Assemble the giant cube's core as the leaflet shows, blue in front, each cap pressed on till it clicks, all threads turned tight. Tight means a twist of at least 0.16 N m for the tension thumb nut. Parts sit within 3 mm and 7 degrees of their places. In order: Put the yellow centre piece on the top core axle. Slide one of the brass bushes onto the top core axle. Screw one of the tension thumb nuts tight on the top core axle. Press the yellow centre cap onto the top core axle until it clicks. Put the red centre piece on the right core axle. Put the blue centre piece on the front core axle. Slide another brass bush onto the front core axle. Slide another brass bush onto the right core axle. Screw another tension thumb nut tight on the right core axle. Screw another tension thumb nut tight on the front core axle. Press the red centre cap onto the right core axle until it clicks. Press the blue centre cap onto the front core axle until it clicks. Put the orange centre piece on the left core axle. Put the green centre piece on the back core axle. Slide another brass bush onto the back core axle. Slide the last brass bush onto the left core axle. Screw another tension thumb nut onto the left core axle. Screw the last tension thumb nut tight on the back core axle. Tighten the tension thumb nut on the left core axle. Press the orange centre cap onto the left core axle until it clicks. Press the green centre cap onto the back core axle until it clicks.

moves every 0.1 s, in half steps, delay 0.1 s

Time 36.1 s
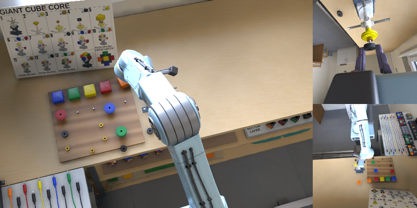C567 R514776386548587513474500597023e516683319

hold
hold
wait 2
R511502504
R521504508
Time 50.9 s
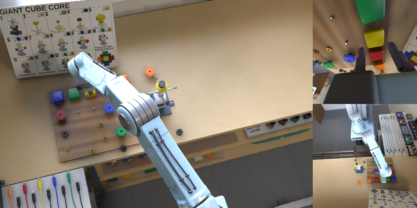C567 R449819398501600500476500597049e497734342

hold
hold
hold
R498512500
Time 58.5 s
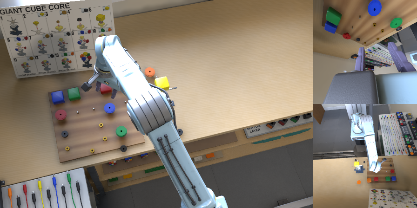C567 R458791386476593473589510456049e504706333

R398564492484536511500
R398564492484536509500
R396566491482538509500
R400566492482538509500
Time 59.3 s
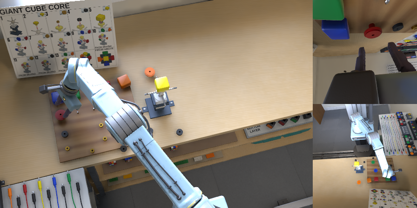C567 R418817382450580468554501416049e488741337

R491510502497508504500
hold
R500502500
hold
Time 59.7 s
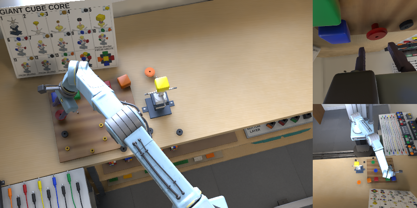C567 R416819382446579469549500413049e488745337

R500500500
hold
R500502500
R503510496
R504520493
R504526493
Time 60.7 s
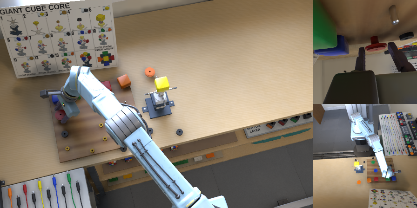C567 R417826380446579469550500413049e487748338

R502502498
hold
hold
R500492500
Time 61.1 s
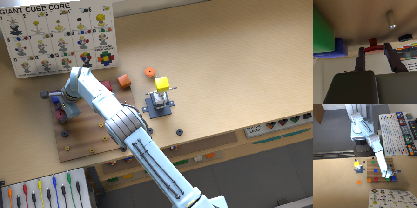C567 R417826380446579469550500413040e487748338

R500482500
R498468500
R502464502502498500500
R513460507509490508500
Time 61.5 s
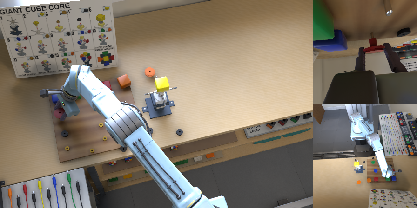C567 R417822380446579470550500413040e487745337

R530458514517478518500
R558450528525468526500e549440522
R582444539531460531500
R599442546532458533500
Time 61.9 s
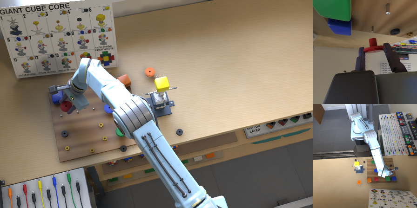C567 R426812384440575471563521425040e494734340

R603446547530458533500
R603450547531460531500
R605450546531460531500
R607452546531460531500
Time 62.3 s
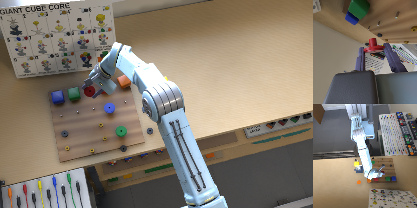C567 R448800395432567469572553455040e514725348

R607456546531462531500
R608458542531462531500
R611462538529462530500
R616464533529462530500
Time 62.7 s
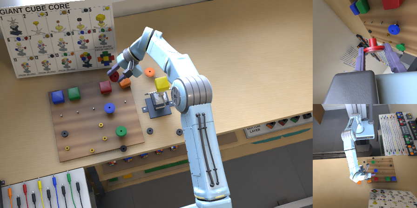C567 R472790404427558463565575491040e534724354

R617468528529462530500
R620472520531462531500
R622476514531462531500
R626482503530460533500
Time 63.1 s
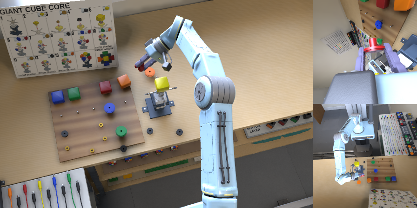C567 R498784410426551455544586525040e551730358

R622490490530460533500
R618504471530460533500
R614512451532460533500
R593522441531460531500
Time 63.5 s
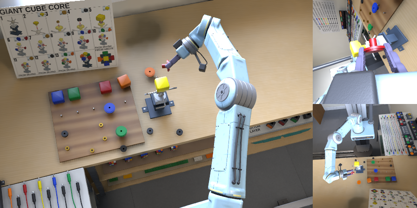C567 R525783407429545446512584553040e568735358

R567526442527464528500
R537522458520474520500
R517512475514484513500
R504506489507492505500
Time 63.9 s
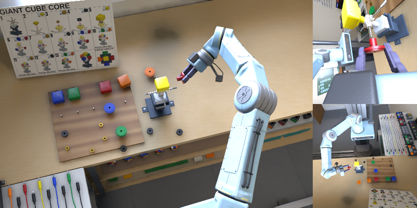C567 R537787396434543438484572567040e582733354

hold
hold
R500500500
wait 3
R502510490
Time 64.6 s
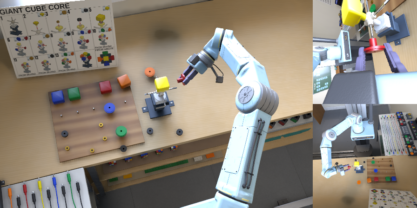C567 R538788396435543438482571568040e583733354

R504520482
R504522480
R502520482
R496512487
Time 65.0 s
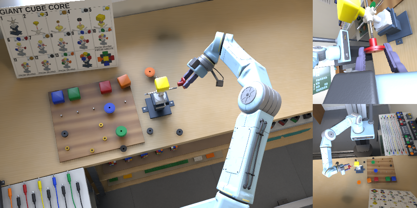C567 R538791393435543438482571568040e585732353

R493504495
R490500498
R488500498
R492500498
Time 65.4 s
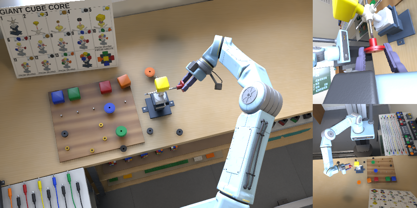C567 R537793391435543438482571568040e585731353

hold
hold
R495496495501504496500
R488494489502508492500
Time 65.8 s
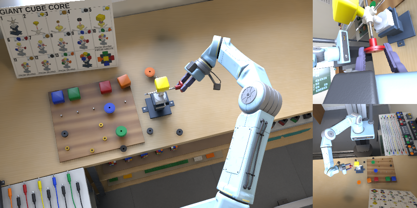C567 R536793391435543438482571568040e585731353

R485496491
R485496491500500500500
R489498496499494506500
R492500498496492509500
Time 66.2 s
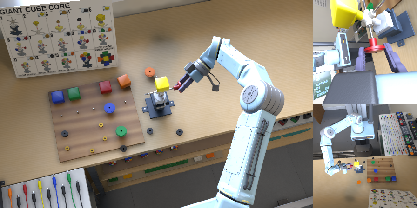C567 R534792390434547441488570570040e585727351

R496502499496492507500
hold
hold
R500500500
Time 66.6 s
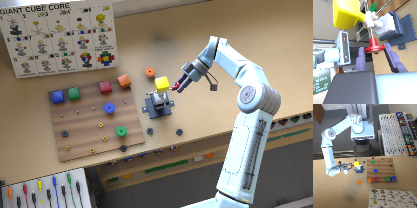C567 R533793390435543438482571568040e584730353

R498500500
R484500497
R473500493
R471500492
R477500493
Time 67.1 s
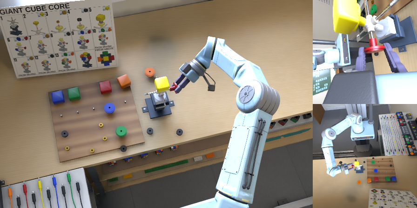C567 R530793389435543437482571568040e583730353

R487500495
hold
hold
R500500500500500500511
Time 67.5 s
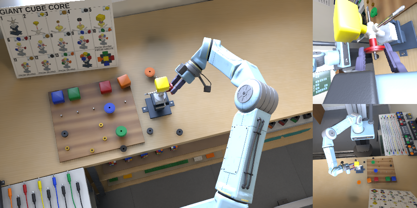C567 R527793388435543438482571568040e581729353

hold
hold
hold
hold
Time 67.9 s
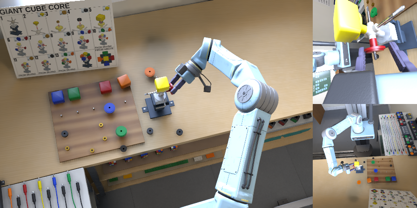C567 R527793388435544438482571568051e581729353

R506496501
R514492503
R523492509
R526490513500500498500
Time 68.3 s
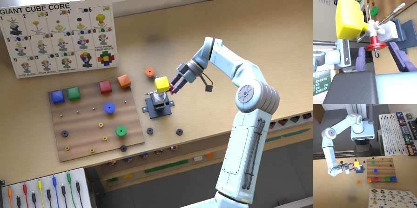C567 R529792389435544438482571568051e582728353

R518478514507496487500
R504460511513492474500
R482436507520488463500
R463424501523484456500
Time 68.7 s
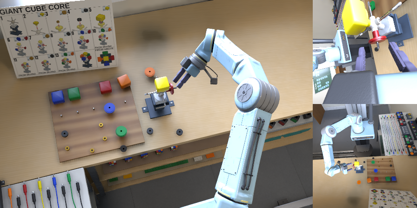C567 R531785391444556439489568572051e580723352

R436426493526484450500
R416448489527484448500
R407486487524484450500
R401518486524484450500
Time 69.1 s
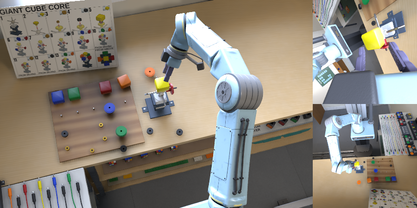C567 R517772390476581447502555584051e561704346

R405548485524484452500
R416564483523484456500
R422578480523484458500
R427582479523486458500
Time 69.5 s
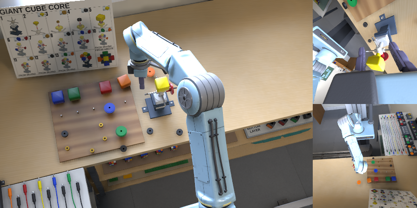C567 R497783386512592462508537592051e536702344

R429584478523486458500
R431582480522486460500
R431584478523486458500
R435584479521486457500
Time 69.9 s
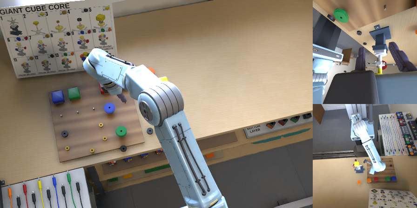C567 R482801381543588480508519598051e511712341

R444576483520488459500
R456562487519488465500
R473542491513490476500
R487526495507494483500
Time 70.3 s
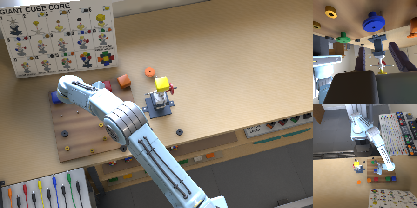C567 R471816378567574497502503600051e488731334

R496510499
R498504500502500498500
R500500500
R500500500500500500500
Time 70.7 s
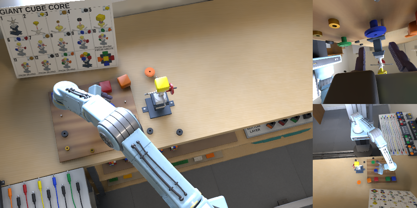C567 R470818377571571500501500600051e484737332

hold
hold
R500512502
R499524504
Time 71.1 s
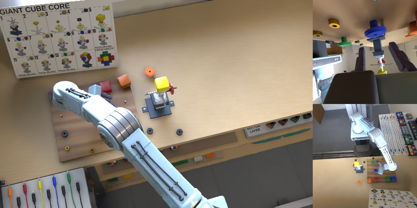C567 R469818377571571500501500600051e483737332

R499530504
R500530502
R502526502
R500518502500500500478
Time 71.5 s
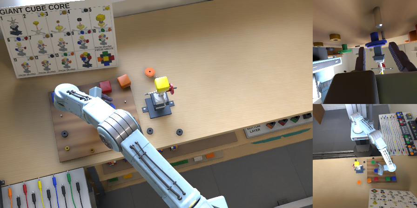C567 R469825378571571500501500600051e483742333

R500510502
R500504502
R500502500
hold
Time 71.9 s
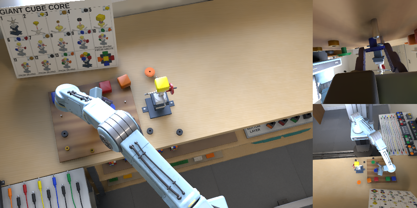C567 R470827379571571500501499600040e483744333

hold
hold
R498492498
R500482498500500500500
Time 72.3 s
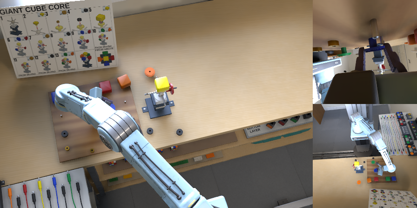C567 R470826379571571500501499600040e483745333

R509474496514498503500
R520474492528496504500
R531474486538494504500
R542474482544494505500
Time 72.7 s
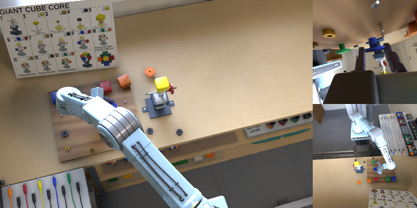C567 R472821378569571511499486599040e484735331

R547472479545494507500
R551472478548494506500
R558472477552494506500
R558472477552492506500
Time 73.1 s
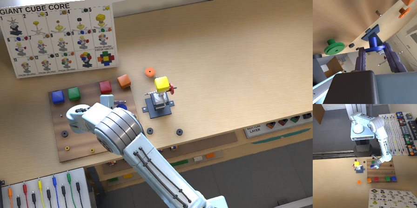C567 R483816373565565539496452588040e484717323

R558470477552492506500
R558472477552494506500
R559472479554494507500e475496462
R561470482556494505500e478508475
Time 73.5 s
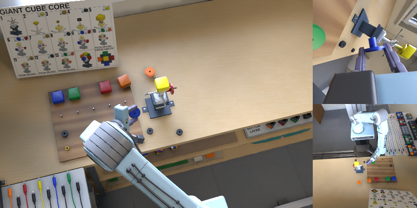C567 R496810368559549565495422563040e479709311

R564470484560494506500e471526480
R567468489562492506500e462544478
R562472496558492507500
R548480504550494506500
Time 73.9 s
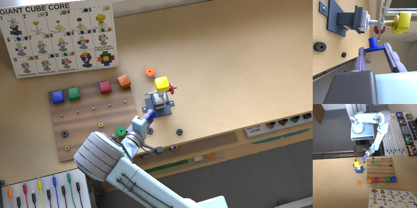C567 R510803366553519583497403524040e473713306

R531488506536496503500
R517494505522498502500
R507496504
R502498502504500499500
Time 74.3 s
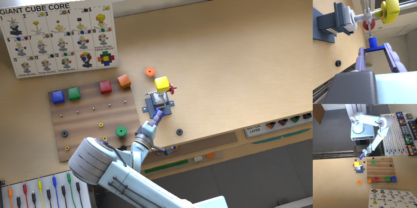C567 R516801367550501586500400501040e468723306

hold
hold
hold
hold
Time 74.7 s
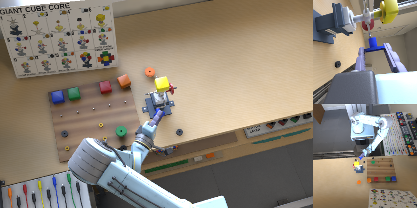C567 R516801367550500586500400500040e468724306

hold
hold
R517502505
R531504510
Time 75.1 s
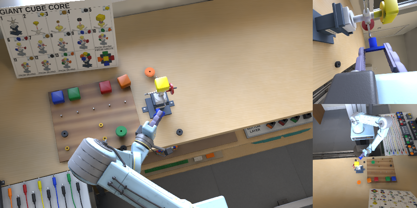C567 R516801367550500586500400500040e468724306

R535504511
R529502510
R518502512
R506502511
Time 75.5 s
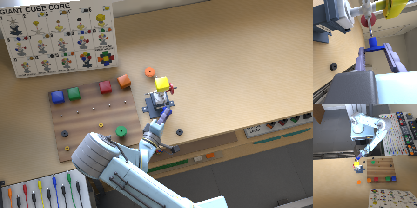C567 R523801369550500586500400500040e469726310

R498500512
R498500512
R498500508
hold
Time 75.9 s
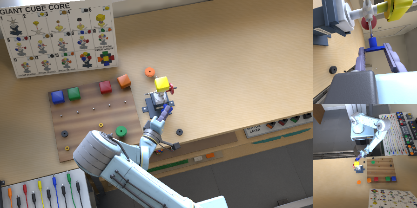C567 R523802372550500586500400500040e470727311

hold
hold
R499504506505500503500
R497508514511500504500
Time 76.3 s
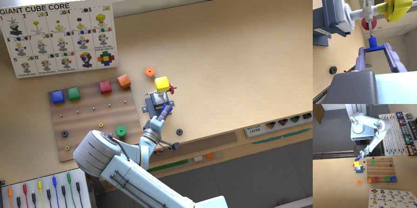C567 R523802372550500586500400500040e470727311

R499508516
R499506516
R500502512490500498500
R499500506486500497500
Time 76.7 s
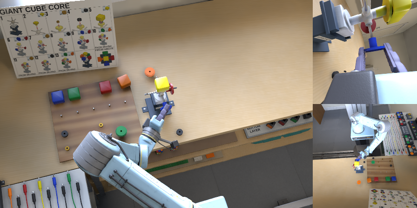C567 R522802375550495586501400494040e470730312

R502498502490500498500
hold
R502500500498500500500
hold
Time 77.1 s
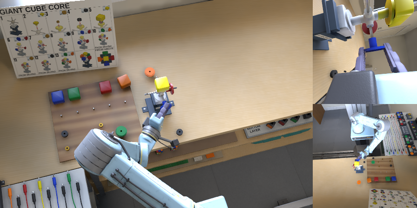C567 R522802375550500586500400500040e471727312

hold
R499500504
R497500516
R494500529
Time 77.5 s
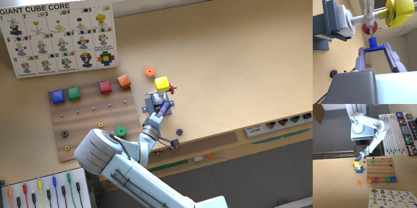C567 R522802376550500587500400500040e471727313

R494500531
R495500524
R499500514
hold
